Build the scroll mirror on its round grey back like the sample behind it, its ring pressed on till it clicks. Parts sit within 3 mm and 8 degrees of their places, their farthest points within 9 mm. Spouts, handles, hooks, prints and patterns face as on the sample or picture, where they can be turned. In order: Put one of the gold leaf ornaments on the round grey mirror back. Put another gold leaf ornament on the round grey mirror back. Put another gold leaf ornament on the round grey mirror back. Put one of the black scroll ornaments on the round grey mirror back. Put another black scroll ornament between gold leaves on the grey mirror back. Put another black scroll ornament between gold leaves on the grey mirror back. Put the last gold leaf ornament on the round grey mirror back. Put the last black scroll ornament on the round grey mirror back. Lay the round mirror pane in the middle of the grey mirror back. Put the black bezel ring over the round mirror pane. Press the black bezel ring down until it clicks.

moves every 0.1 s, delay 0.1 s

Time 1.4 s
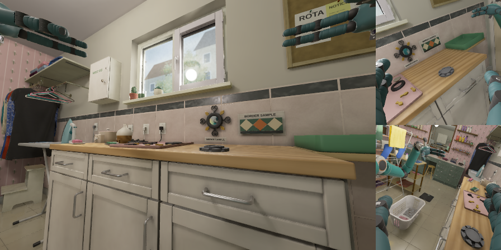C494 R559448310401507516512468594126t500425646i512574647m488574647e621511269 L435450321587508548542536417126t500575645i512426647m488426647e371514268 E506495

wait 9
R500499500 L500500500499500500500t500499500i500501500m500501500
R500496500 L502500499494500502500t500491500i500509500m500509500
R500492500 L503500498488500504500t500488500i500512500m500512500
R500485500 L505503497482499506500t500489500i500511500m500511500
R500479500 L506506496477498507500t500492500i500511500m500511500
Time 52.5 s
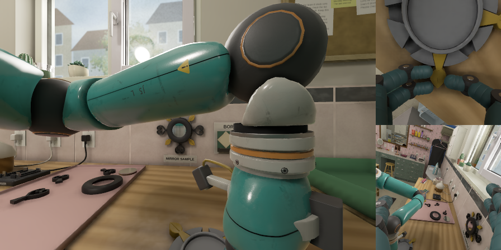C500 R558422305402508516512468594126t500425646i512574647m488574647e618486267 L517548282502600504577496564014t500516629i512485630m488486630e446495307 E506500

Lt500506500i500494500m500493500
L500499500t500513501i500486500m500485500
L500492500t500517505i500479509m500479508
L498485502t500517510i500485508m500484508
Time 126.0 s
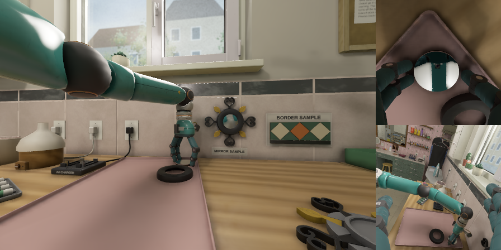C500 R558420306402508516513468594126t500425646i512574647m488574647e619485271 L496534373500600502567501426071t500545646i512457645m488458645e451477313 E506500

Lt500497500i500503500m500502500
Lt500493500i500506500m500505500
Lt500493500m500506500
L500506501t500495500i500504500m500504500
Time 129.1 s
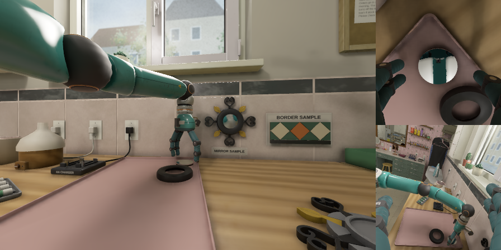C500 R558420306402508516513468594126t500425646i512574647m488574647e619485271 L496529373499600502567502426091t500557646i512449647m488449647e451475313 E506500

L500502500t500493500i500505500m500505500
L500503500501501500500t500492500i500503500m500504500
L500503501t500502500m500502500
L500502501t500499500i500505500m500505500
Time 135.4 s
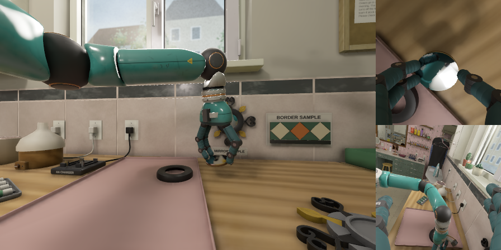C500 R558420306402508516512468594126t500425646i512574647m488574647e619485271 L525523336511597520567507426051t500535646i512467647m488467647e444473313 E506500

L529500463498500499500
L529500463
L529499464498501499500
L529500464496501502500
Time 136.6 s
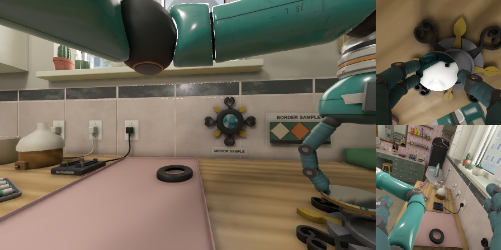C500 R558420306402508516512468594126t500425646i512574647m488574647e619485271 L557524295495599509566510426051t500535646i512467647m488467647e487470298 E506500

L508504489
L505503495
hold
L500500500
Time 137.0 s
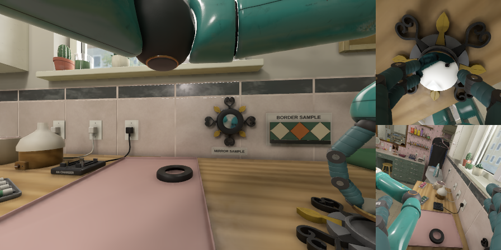C500 R558420306402508516513468594126t500425646i512574647m488574647e619485271 L560525291493599508567511426051t500535646i512467647m488467647e490471296 E506500

hold
hold
L499502500500501501500
L498504499501501501500
L498505499
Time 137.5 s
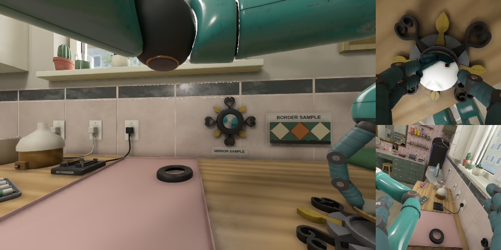C500 R558420306402508516513468594126t500425646i512574647m488574647e619485271 L560526291493599509566512426051t500535646i512467647m488467647e490471296 E506500

L499505500501500501500
L499505500
L500505499
L500505500
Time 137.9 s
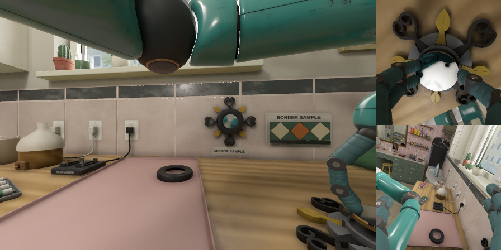C500 R558420306402508516513468594126t500425646i512574647m488574647e619485271 L559528290492599510566513426051t500535646i512467647m488467647e490472296 E506500

L500505500
L500505500
L500505500
L500503500
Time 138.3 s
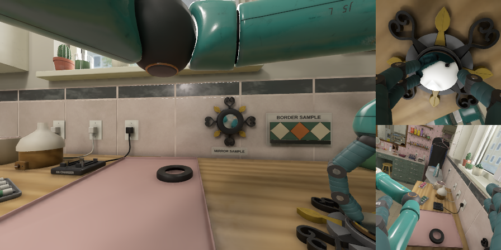C500 R558420306402508516513468594126t500425646i512574647m488574647e619485271 L559530290492599510566513426051t500535646i512467647m488467647e490473296 E506500

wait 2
Lt500496499i500504499m500504499
L500500500t500500501i500500501m500500501
Lt500502500i500498500m500498500
Lt500503500i500497500m500497500
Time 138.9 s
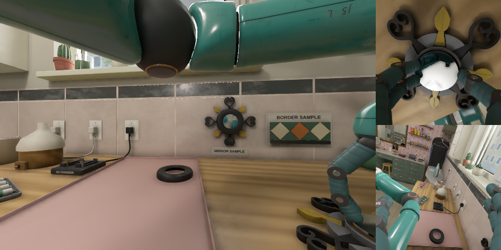C500 R558420306402508516513468594126t500425646i512574647m488574647e619485271 L559530290492599510566513426053t500536646i512466647m488466647e490473296 E506500

Lt500504500i500496500m500496500
L500499501t500509500i500492500m500492500
L499493501t500518500i500484500m500485500
L497486502500500499500t500523499i500478499m500479499
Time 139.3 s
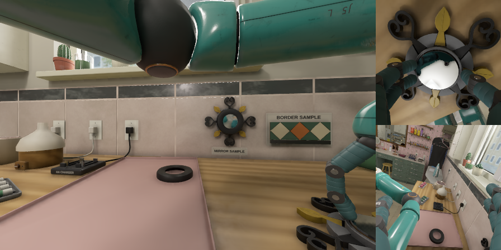C500 R558420306402508516513468594126t500425646i512574647m488574647e619485271 L559529291492599510566513426071t500546646i512458647m488457647e490473296 E506500

L490480508501500496500t500522499i500477499m500477499
L480477516503500492500t500513499
L466481527505501486500t500506500e443499532
L457489534507501481500i500497500m500497500
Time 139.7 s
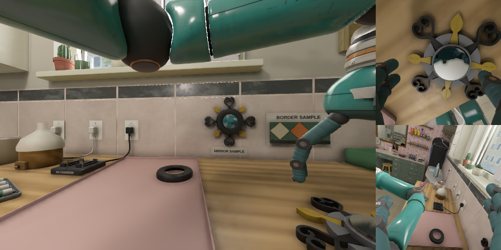C500 R558420306402507516513468594126t500425646i512574647m488574647e619485271 L551521298505599514566507425114t500567645i512436646m488435646e475470306 E506500

L452494537508501482500
L453495535507501488500
L455498535506500495500
L456499536504499501500
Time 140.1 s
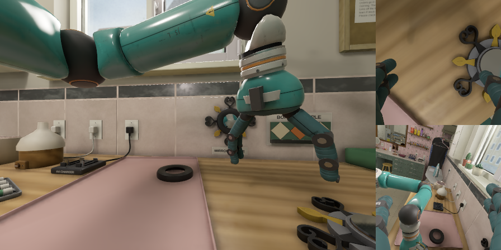C500 R558419306402508516513468594126t500425646i512574647m488574647e619485271 L531518314524594524566502425116t500567645i512434647m488434647e444473314 E506500

L456500537503499504500
L455501537502499505500
L455502537500499507500
L457503536497499509500
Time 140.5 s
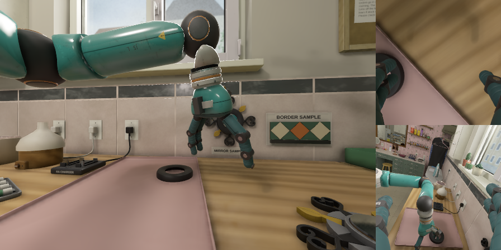C500 R558419306402508516513468594126t500425646i512574647m488574647e619485271 L509519332515595526567509426116t500567645i512434647m488434647e427472313 E506500

L459505535494500509500
L463507532492500508500
L469510526493499506500
L475513520495500503500
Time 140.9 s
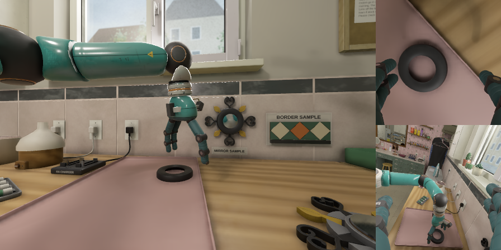C500 R558419306402508516513468594126t500425646i512574647m488574647e619485271 L493522345505599515566508426116t500567645i512434647m488434647e420472311 E506500

L484514513498500501500
L493514507
L498509502500500500500
L500503500
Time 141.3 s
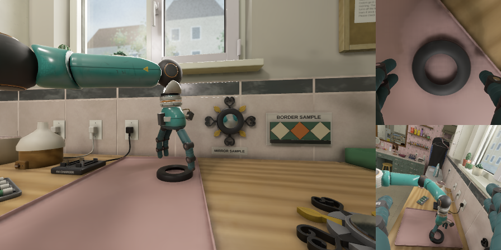C500 R558419306402508516513468594126t500425646i512574647m488574647e619485271 L490527348505599514566507425116t500567645i512434647m488434647e418475311 E506500

hold
hold
L501502499496500502500t500496500i500502500m500502500
L502504499492500504500t500492501i500504501m500504501
L502507499491500504500t500497500i500501500m500501500
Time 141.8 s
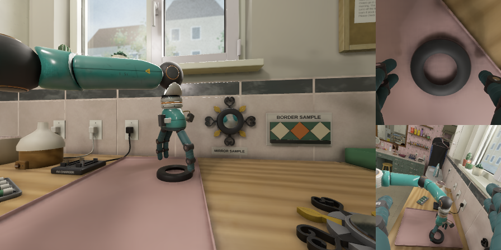C500 R558419306402508516513468594126t500425646i512574647m488574647e619485271 L490528347501600506566504425109t500562646i512436647m488436647e421475311 E506500

L501509499493500503500t500496501i500503501m500503501
L500511499t500494501i500505501m500505501
L500510499499500500500t500493501
L500507500t500504499i500498499m500498499
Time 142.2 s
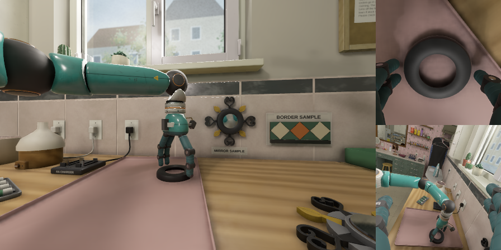C500 R558419306402508516513468594126t500425646i512574647m488574647e619485271 L490532347499600501566502425100t500557647i512440648m488440648e424477312 E506500

L500505500t500507499i500497499m500497499
Lt500507499
L500501500t500503499
hold
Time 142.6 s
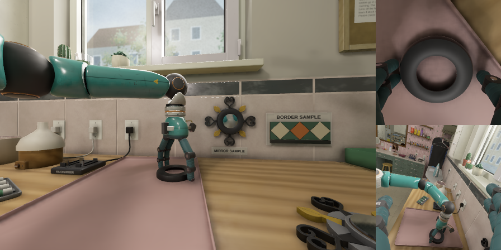C500 R558419306402508516513468594126t500425646i512574647m488574647e619485271 L490534347499600501566502425110t500564645i512438647m488437647e424478312 E506500

hold
Lt500493500i500504500m500504500
L500500501
Li500504500m500504500
Li500504500m500505500
Lt500504500i500505500m500499500
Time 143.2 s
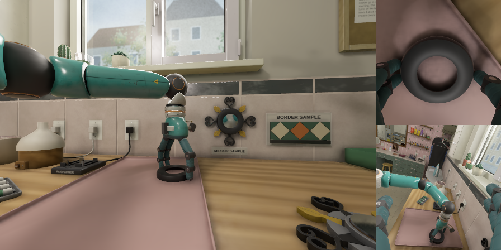C500 R558419306402508516513468594126t500425646i512574647m488574647e619485271 L490534347499600501566502425100t500559645i512442647m488441647e424478312 E506500

Lt500502500i500501500m500501500
Lt500495501i500502500m500504500
Lt500489502i500507501m500509501
Lt500487501i500510501m500510501
hold
Lt500488501i500510501m500510501
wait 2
L500499500
L500493499
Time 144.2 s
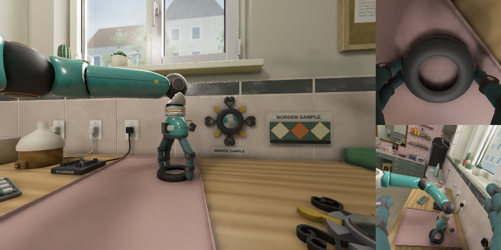C500 R558419306402508516513468594126t500425646i512574647m488574647e619485271 L490533347499600501566501425097t500559646i512444647m488444647e424478312 E506500

L501485498
L507477494502499499500
L516472487506499497500
L528476477511500494500
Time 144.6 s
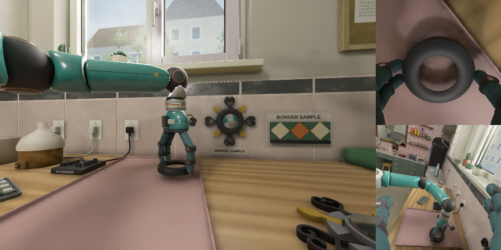C500 R558419306402508516513468594126t500425646i512574647m488574647e619485271 L494524344502600506567503426097t500559646i512445647m488444647e424473312 E506500

L538483468515501491500
L543490463515500489500
L544494463511500488500
L545496463505501491500
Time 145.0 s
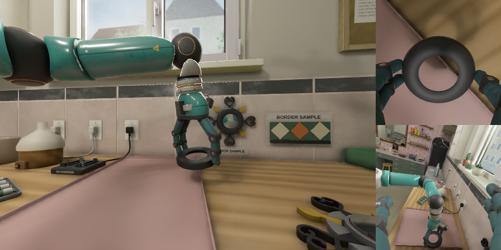C500 R558419306402508516512468594126t500425646i512574647m488574647e619485271 L512519329517595526567508426097t500559646i512445647m488444647e427472313 E506500

L545498464499501495500
L546500464497501496500
L545500464496501497500
L545501465493501502500
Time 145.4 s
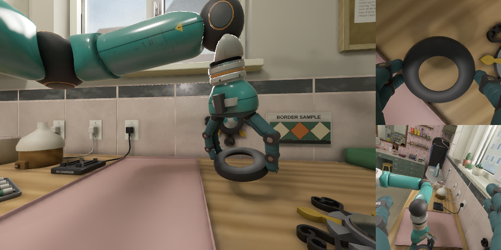C500 R558419306402508516512468594126t500425646i512574647m488574647e619485271 L530519315523594524567503425097t500559646i512445647m488444647e445473314 E506500

L546502465489500507500
L545504466487500511500
L541505469488500513500
L533508474491501512500
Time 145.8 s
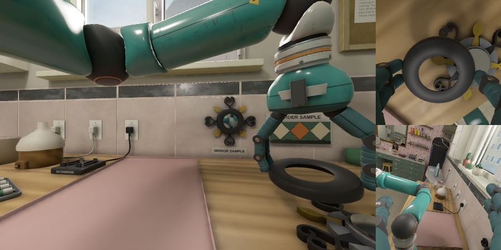C500 R558419306402508516512468594126t500425646i512574647m488574647e619485271 L551520298508599507567500425097t500559646i512445647m488444647e473471307 E506500

L526511480494501508500
L516514488497500504500
L508513494499500502500
L503508498
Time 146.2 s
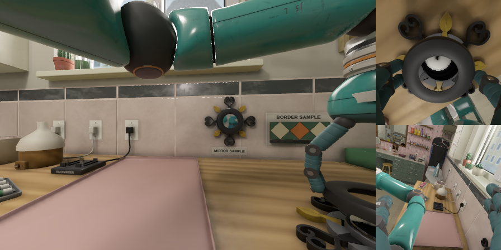C500 R558419306402508516512468594126t500425646i512574647m488574647e619485271 L559525292499600501566501425097t500559646i512445647m488444647e485473300 E506500

hold
hold
hold
L500502500
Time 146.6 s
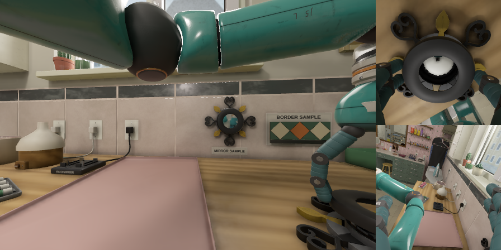C500 R558419306402508516513468594126t500425646i512574647m488574647e619485271 L559526291499600501566502425097t500559646i512445647m488444647e485474300 E506500

L499504500500499499500
L499505500
L500505500500500499500
L500505499
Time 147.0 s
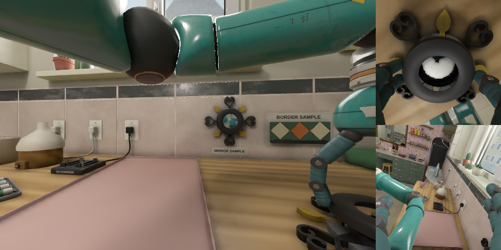C500 R558419306402508516513468594126t500425646i512574647m488574647e619485271 L559528291500600501567501425097t500559646i512445647m488444647e484475301 E506500

L500505500
L500505500
L500505500
L500505500
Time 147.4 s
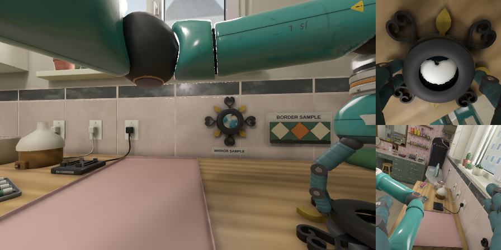C500 R558419306402508516513468594126t500425646i512574647m488574647e619485271 L559531291500600501566501425097t500559646i512445647m488444647e484476301 E506500

L500505500
L500504500
hold
hold
L500503500t500478500i500516500m500516500
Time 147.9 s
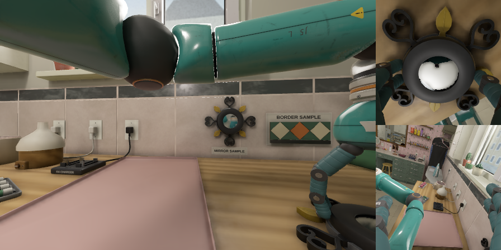C500 R558419306402508516513468594126t500425646i512574647m488574647e619485271 L559532291500600501566501425097t500559646i512445647m488444647e484477301 E506500

L500506500t500466498i500526500m500526500
L500508500t500463497i500528499m500528499
L500510500t500462496i500530499m500530499
L500513501
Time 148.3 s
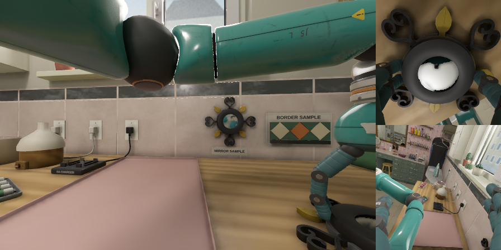C500 R558419306402508516513468594126t500425646i512574647m488574647e619485271 L559533291501600502566501425095t500557646i512445647m488445647e485477301 E506500

L500514501t500462496i500529499
L500514501
L500514501
L500515501
hold
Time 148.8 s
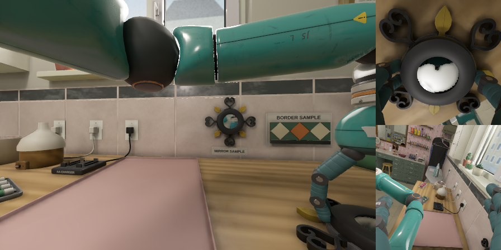C500 R558420306402508516512468594126t500425646i512574647m488574647e619485271 L559533291501600502566501425095t500557645i512444646m488444646e485478301 E506500

L499516501
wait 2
L500506501t500481501i500515501m500515501
L500497501t500499500i500500501m500500501
L500496501t500501500i500498500m500498500
Lt500502500i500498500m500498500
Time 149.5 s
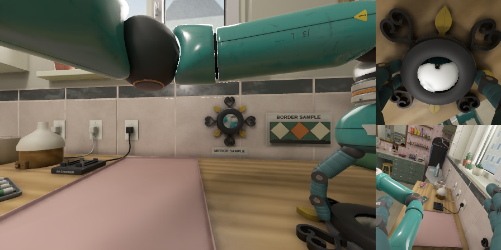C500 R558419306402508516513468594126t500425646i512574647m488574647e619485271 L559532291500600501566501425099t500559645i512443647m488442647e484477300 E506500

L499498500t500503500i500497500m500497500
L500497500t500503500i500497500m500497500
L500490500t500503500i500498500m500498500
L500483500t500501500i500501500m500501500
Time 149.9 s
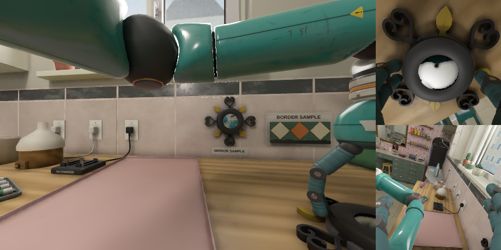C500 R558419306402508516513468594126t500425646i512574647m488574647e619485271 L559531291500600501566501425105t500561645i512440647m488440647e484476301 E506500

L500487500t500499500i500501500m500501500
hold
hold
L501503500t500495500i500504500m500504500
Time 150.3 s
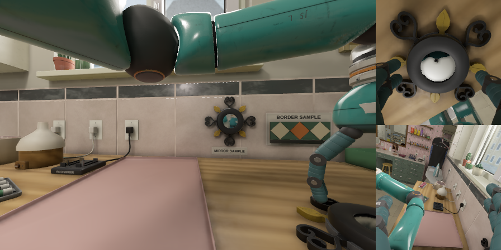C500 R558419306402508516513468594126t500425646i512574647m488574647e619485271 L559527291501600501567501425104t500561645i512440647m488440647e484474301 E506500

L501504501t500488500i500512500m500512500
L500503501i500512500m500512500
L500502500t500492500i500512500m500512500
Lt500495500i500511500m500511500
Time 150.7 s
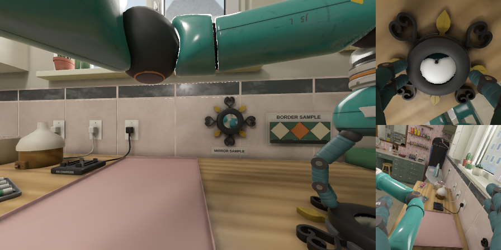C500 R558419306402508516513468594126t500425646i512574647m488574647e619485271 L559528292501600501567501425080t500550645i512453647m488453647e484474301 E506500

Lt500495500i500505500m500505500
Lt500494500i500505500m500505500
Lt500501500i500501500m500501500
Lt500495500i500509499m500509499
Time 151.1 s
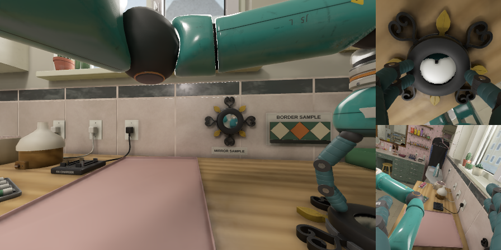C500 R558419306402508516513468594126t500425646i512574647m488574647e619485271 L559528292501600501567501425069t500546645i512460647m488459647e485474301 E506500

Lt500497500i500502500m500502500
Lt500495500
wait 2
L500501500i500499500m500499500
L500502500
